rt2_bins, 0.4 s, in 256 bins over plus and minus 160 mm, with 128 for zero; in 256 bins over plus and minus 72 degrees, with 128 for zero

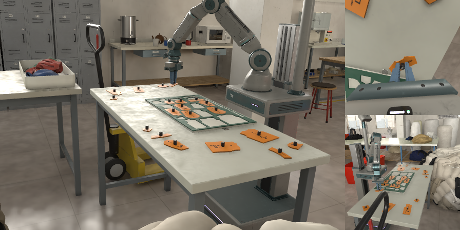R 360 -411 901, -1 0 -100, -94 -33 1, 13. Base. Camera 1275 1430 1329, -43 -85 -30, -90 44 4

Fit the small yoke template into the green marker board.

0 102 208 123 127 128 82 255 128 128 128
